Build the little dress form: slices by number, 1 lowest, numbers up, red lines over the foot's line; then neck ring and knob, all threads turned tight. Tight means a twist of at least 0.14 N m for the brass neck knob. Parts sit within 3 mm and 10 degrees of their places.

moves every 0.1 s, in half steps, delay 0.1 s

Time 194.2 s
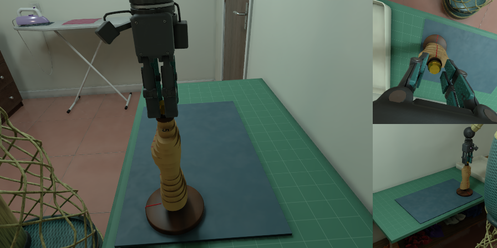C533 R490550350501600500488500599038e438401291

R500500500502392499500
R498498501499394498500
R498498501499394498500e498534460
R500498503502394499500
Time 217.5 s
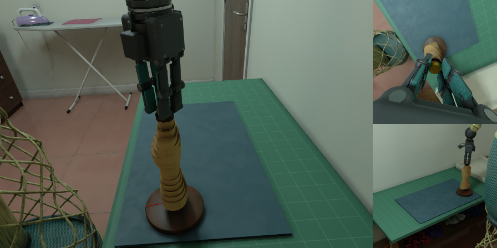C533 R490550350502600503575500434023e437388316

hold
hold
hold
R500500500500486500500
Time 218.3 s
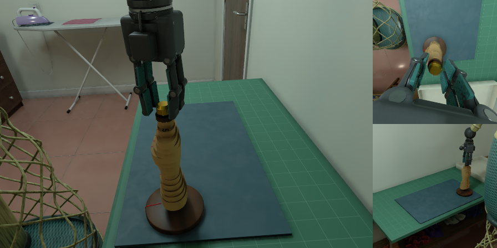C533 R490550350502600503598499479037e438392308

R498500501497388497500
R500500503497388497500
R500498503499388496500e498542434
R498500501499388496500
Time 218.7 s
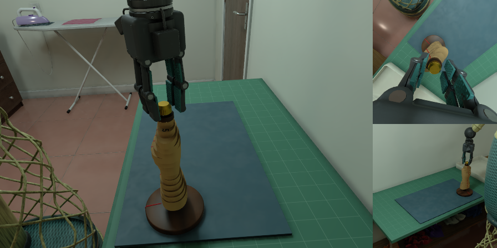C533 R490550350502600503579497561037e438401289

R498500501499392496500
R500500500497392497500
R500498500497392497500
R498498501497394497500
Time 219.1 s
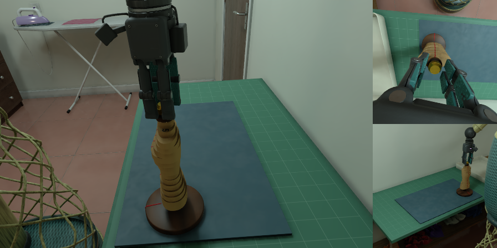C533 R490550350502600502507497600037e437411277

R498500501497396497500
R501500502499398496500
R501500502500398497500
R498500501497398497500
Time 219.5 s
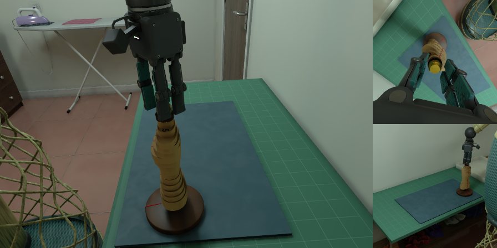C533 R490550350503600503433500574037e436418269

R498498501497398497500
R498498501497398497500
R500500500497398497500
R500500500497398497500
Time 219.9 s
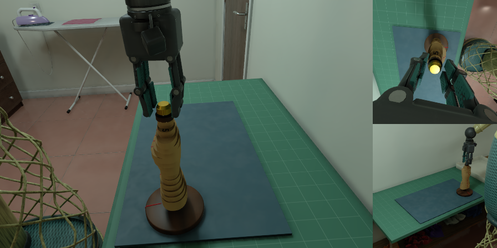C533 R490550350503600503400503505037e436424264

R500500500499410498500
R500500503500450500500
R500500503500486500500
hold
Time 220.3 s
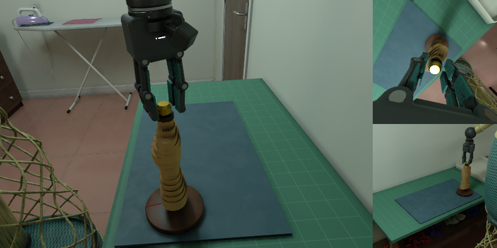C533 R490550350502600503411504455037e436428261

R498498501
hold
R500500500502500499462
R500500500
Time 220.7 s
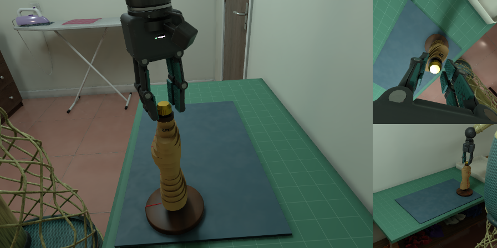C533 R490550350503600503411504455037e436428261

hold
hold
R498500501
R498502501
R500504500
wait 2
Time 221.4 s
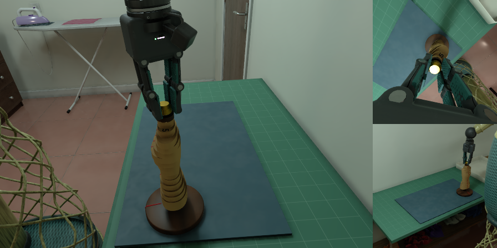C533 R489550350503600504411504455024e435428261

R500504500498520501500
R498504501500550503500
R498504501501564502500
R498504501501568502500
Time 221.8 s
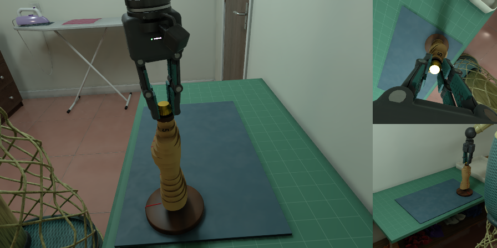C533 R489550350503600503403504478024e436427262

R500504500501570504500
R500504500501568504500
R498504501503568503500
R498506501501570502500
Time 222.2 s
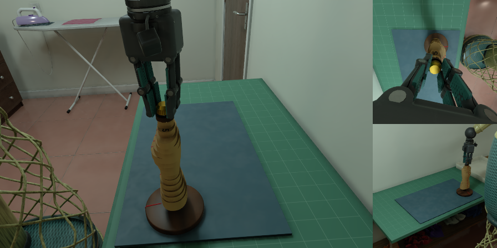C533 R489550350503600503404502529024e436424264

R500506500501568504500
R500504500501568504500
R498504501503570503500
R498504501501570502500
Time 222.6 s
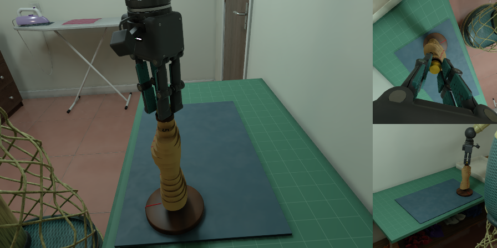C533 R489550350503600503431500573024e436420268

R500504500503568503500
R500504500501568504500
R500504500501568504500
R498506501503570503500
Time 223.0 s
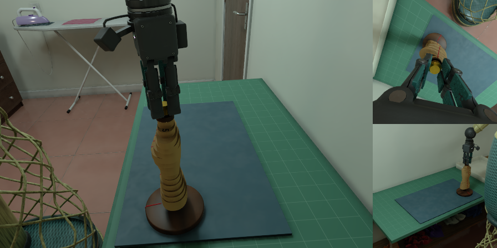C533 R489550350503600502476498597024e437416271

R498506501501570502500
R498504501503568503500
R498504501503568503500
R498504501503568503500
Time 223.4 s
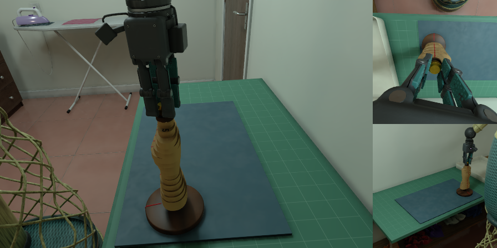C533 R490550350502600502528497596024e437411276

R498504501503568503500
R498504501503568503500
R498504501503570503500
R498504501501572502500
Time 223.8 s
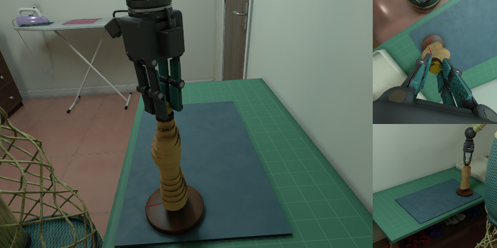C533 R490550350502600503572496569023e437406282

R498504501500564503500
R498504501501554504500
R498504501501536502500
hold
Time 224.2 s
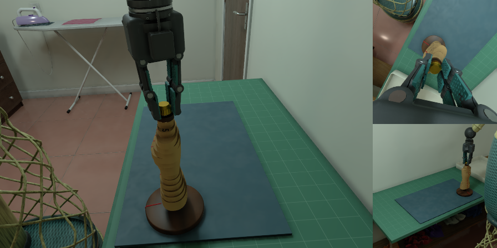C533 R490550350502600503595497532024e438401289

hold
R498502501500502500527
R498496501
R498476501
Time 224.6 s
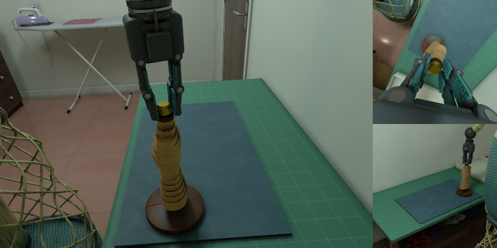C533 R489551350502600503596497529037e438401291

R497452500
R487436503
R475428508
R459430513
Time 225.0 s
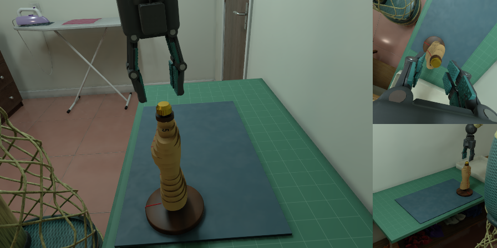C533 R488539350502600503596497529050e432396288

R449438516
R449454516
R458472511
R478488508
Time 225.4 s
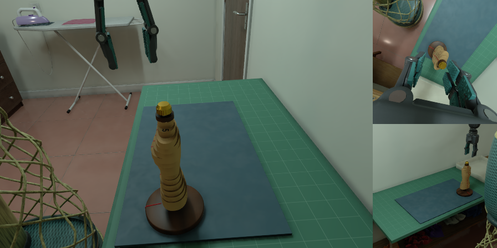C533 R477527353503600503596496528050e420387285

hold
hold
hold
hold
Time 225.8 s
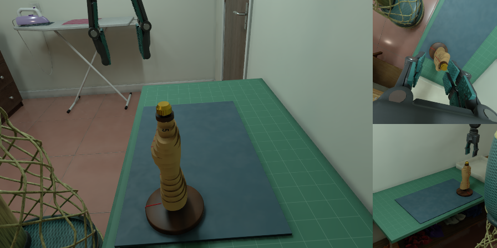C533 R476527354502600503596497529050e419386285

hold
R500500500
hold
hold
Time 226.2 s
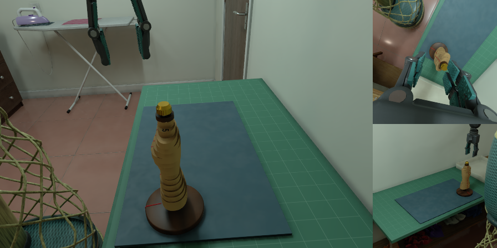C533 R475527354502600503596497529050e419386285

hold
hold
hold
hold
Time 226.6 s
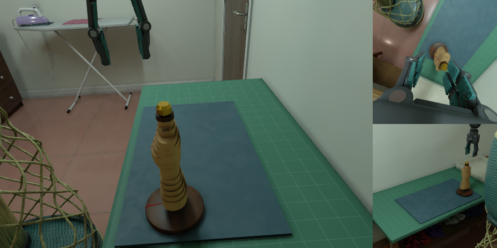C533 R475526354502600503596497529050e419386285

done
